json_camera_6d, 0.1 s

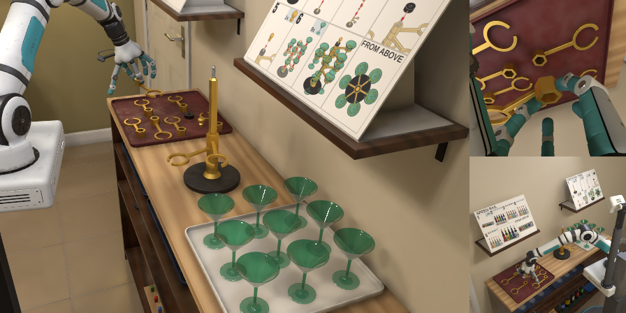R -344 -285 1669, 30 74 60, 74 -58 34, 125, tips 0 -122 125, 28 -7 149, 26 36 146, -26 36 147, -15 -5 146. Base. Camera 1587, 4 -87 -49
{"arm": {"position": [-0.344, -0.285, 1.669], "rotation": [-0.603, -0.339, 0.723, 0.738, -0.581, 0.344], "gripper": 0.125, "thumb": [0.000, -0.122, 0.125], "index": [0.028, -0.007, 0.149], "middle": [0.026, 0.036, 0.146], "ring": [-0.026, 0.036, 0.147], "little": [-0.015, -0.005, 0.146]}, "base": [0.000, 0.000, 0.000]}

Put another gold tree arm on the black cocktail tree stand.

{"arm": {"position": [-0.314, -0.292, 1.625], "rotation": [-0.664, -0.323, 0.675, 0.693, -0.604, 0.393], "gripper": 0.125, "thumb": [0.000, -0.123, 0.124], "index": [0.021, -0.007, 0.148], "middle": [0.026, 0.036, 0.147], "ring": [-0.026, 0.036, 0.146], "little": [-0.008, -0.004, 0.142]}, "base": [0.000, 0.000, 0.000]}
